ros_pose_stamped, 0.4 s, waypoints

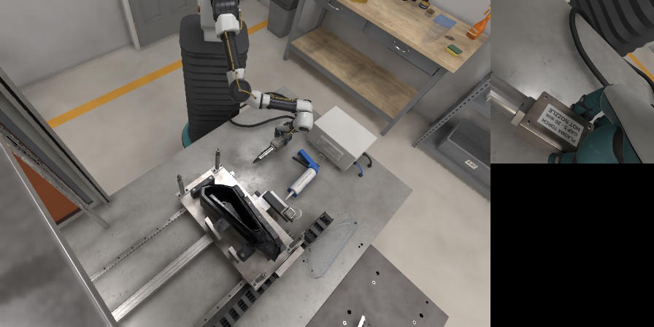R 315 -533 79, 17 -11 -98, -59 79 -19, 44, tips 22 22 127, 24 82 128, 3 80 126, -16 75 121, -21 38 55. Base. Camera -74 -1305 1182, 14 49 -86, 99 -8 11
pose: {position: {x: 0.3150, y: -0.5329, z: 0.0793}, orientation: {x: -0.318, y: 0.943, z: -0.081, w: 0.064}}
gripper: {position: 0.0442}
thumb: {thumb_x: 0.0215, thumb_y: 0.0218, thumb_z: 0.1270}
index: {index_x: 0.0238, index_y: 0.0817, index_z: 0.1284}
middle: {middle_x: 0.0034, middle_y: 0.0804, middle_z: 0.1256}
ring: {ring_x: -0.0158, ring_y: 0.0755, ring_z: 0.1213}
little: {little_x: -0.0209, little_y: 0.0375, little_z: 0.0546}
base: {forward: 0.0000, left: 0.0000, turn_left: 0.000}

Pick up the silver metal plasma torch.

pose: {position: {x: 0.3416, y: -0.5524, z: 0.1614}, orientation: {x: -0.255, y: 0.917, z: -0.305, w: 0.033}}
gripper: {position: 0.0297}
thumb: {thumb_x: 0.0181, thumb_y: 0.0527, thumb_z: 0.1189}
index: {index_x: 0.0230, index_y: 0.0696, index_z: 0.1274}
middle: {middle_x: 0.0041, middle_y: 0.0702, middle_z: 0.1226}
ring: {ring_x: -0.0139, ring_y: 0.0645, ring_z: 0.1191}
little: {little_x: -0.0206, little_y: 0.0369, little_z: 0.0553}
base: {forward: 0.0000, left: 0.0001, turn_left: 0.000}
